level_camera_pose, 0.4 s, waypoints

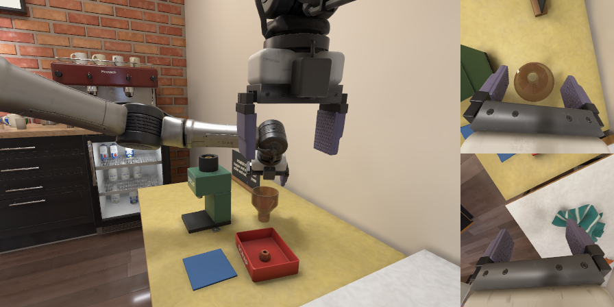R 72 51 272, 0 100 3, 98 -1 20, 94. L 113 236 665, 3 83 55, 100 0 -5, 94. Camera 375, 0 23 97, 100 -1 0
R518513318500600503598499520094 L528559416503583555600500495094

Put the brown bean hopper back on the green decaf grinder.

L528574416503584555600500495088
